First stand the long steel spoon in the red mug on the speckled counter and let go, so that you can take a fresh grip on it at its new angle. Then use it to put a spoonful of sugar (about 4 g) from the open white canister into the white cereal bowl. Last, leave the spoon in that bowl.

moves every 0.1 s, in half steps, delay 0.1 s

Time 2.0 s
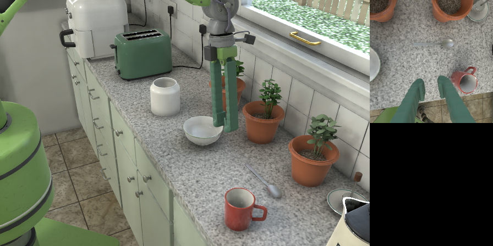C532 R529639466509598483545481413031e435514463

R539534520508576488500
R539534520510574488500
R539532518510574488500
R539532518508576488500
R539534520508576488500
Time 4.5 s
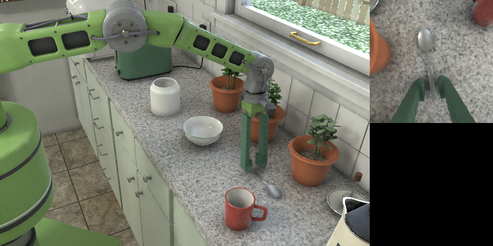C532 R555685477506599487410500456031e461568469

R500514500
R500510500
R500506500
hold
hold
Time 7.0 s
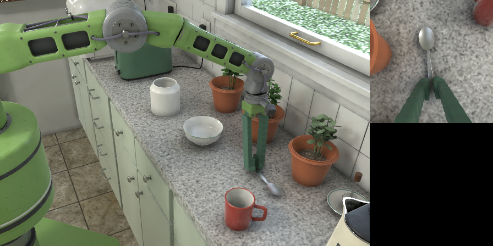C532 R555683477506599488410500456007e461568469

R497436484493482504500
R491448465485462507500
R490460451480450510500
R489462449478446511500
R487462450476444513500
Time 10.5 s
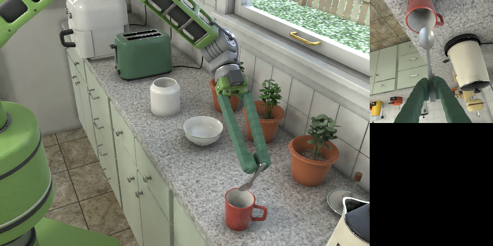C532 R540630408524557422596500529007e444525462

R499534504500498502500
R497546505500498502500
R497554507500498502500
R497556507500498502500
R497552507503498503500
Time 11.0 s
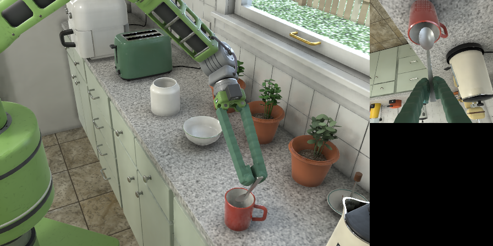C532 R540641410524558422595502530007e447530463

R499546506
R499542504505498503500
R497536505
R497530505504500501500
R499522506506500501500
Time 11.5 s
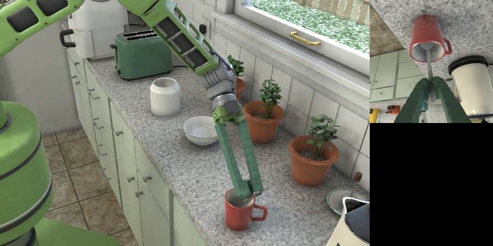C532 R539653411523560424595503531007e451536463

R499518504
R498512502502500502500
R498508502
hold
hold
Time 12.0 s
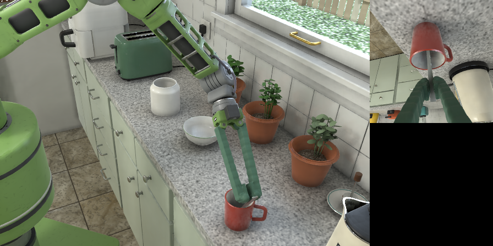C532 R539657412522563425595503531007e452538463

hold
R500500500500500500533
hold
hold
hold
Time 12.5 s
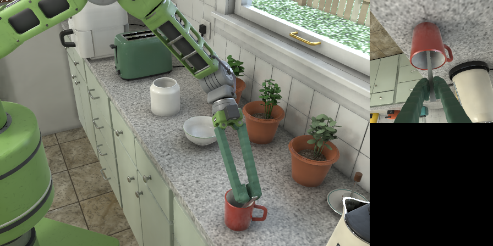C532 R539657412522563425595503531010e452538463

hold
hold
hold
hold
hold
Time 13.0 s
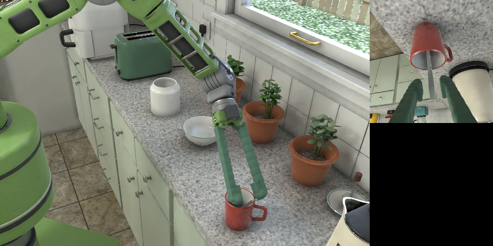C532 R539657412522563425595503531041e452538463

hold
R500498500502500500500
R500496502504500501500
R499490504511500502500
R497486507515502505500
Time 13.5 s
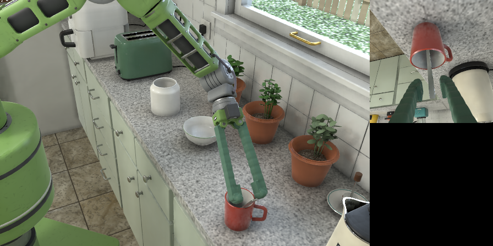C532 R539656412522564427595503531041e452537463

R497480503522502508500
R500478500528502508500
R501476496532502507500
R504478489537502509500
R507480484537502509500
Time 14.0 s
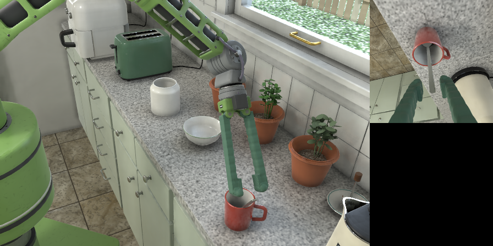C532 R539651413516581444595502530041e447528456

R510484478535502509500
R507488476530502508500
R508492478526500505500
R504494483519500504500
R504496489513500503500
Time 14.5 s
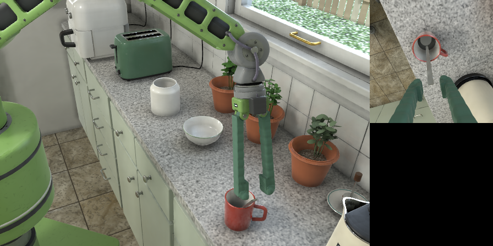C532 R541647407509594469596500530041e446527442

R503498495
R502500498502500500500
hold
hold
hold
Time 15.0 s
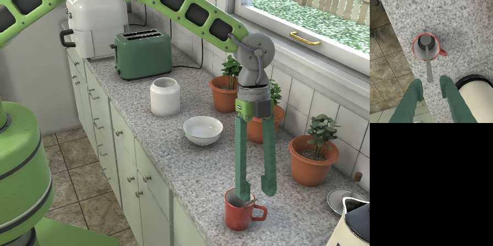C532 R541647406508596473596500530041e447528439

R500504500
R500510500
R498518502500498498500
R499526504500496498500
R497528505502496498500
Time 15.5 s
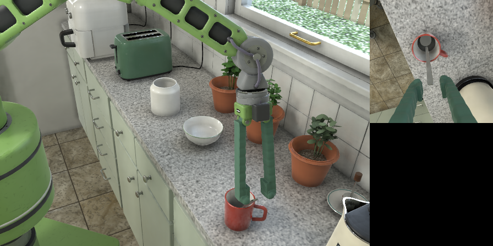C532 R541649406509596473595499530041e447528439

R497528505502496498500
R498520502
R498512502
R500506502500498500500
hold
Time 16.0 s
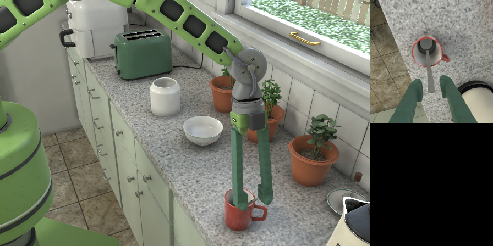C532 R541655407511596474594498533041e447529439

hold
R500500500500500500460
hold
hold
hold
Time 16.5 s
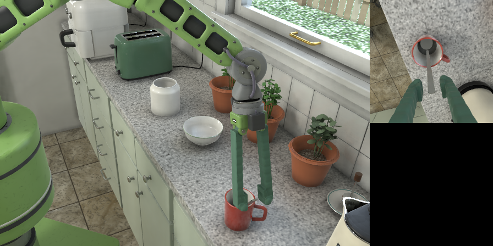C532 R541655407511596474594498533039e448529439

hold
hold
hold
hold
hold
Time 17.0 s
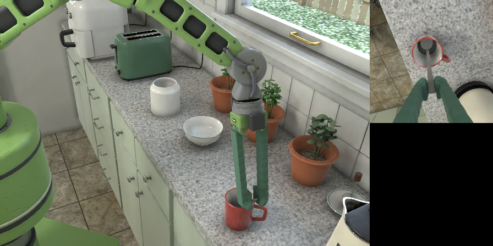C532 R541655407511596474594498533014e448529439

hold
R500498500
R502494498
R502486498498502498500
R501474496494504499500
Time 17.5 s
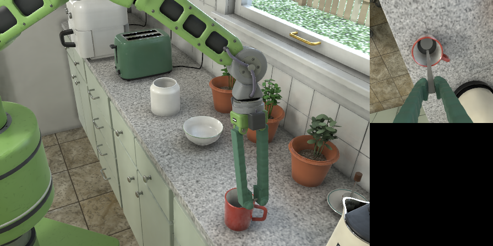C532 R541654407511596473594498533013e447529439

R501462496492504502500
R503444493492504502500
R500428492492504500500
R499414494492502500500
R500406498494502499500
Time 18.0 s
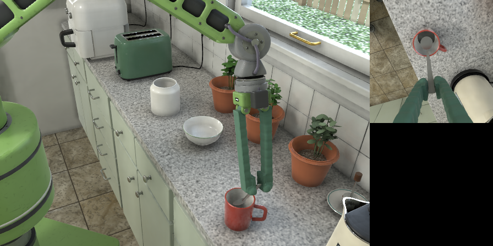C532 R541640405511594466595500530013e445525441

R498412509496502501500
R492422522496500501500
R483442547
R474462571496500501500
R468478589
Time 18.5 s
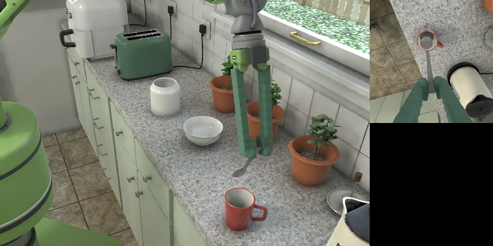C532 R539619412512592463595500530013e437516445

R466486599500498500500
R462488602
R462490600500500502500
R462492602500500502500
R465492604
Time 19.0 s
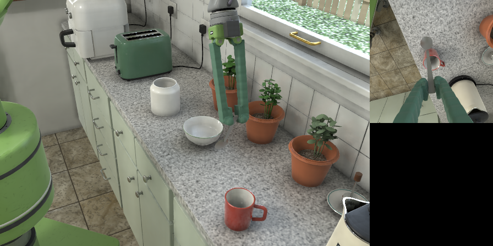C532 R528615439513591461595500531013e429507457

R462492602500498502500
R462492602
R464494602
R464496602
R464496602500498500500
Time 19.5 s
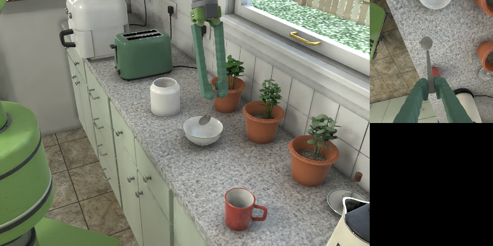C532 R518613467513591461595500532013e422504469

R462498602
R462498602
R462500602
R464502602500498502500
R464502602
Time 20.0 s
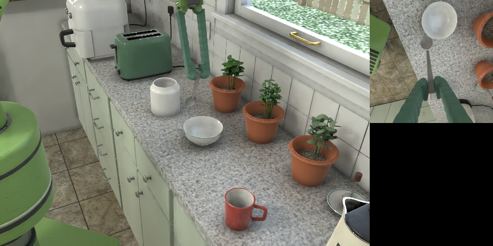C532 R508613495514591460594500533013e418505481

R462502602
R462502602500500500500
R464502602498498498500
R464502602496498499500
R464504600496498499500
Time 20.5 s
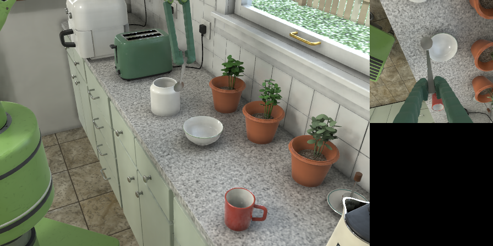C532 R497613524515589458594500535013e415510496

R464504600496500499500
R464504600496500499500
R465504595496498499500
R470504582496498499500
R475502567498500498500
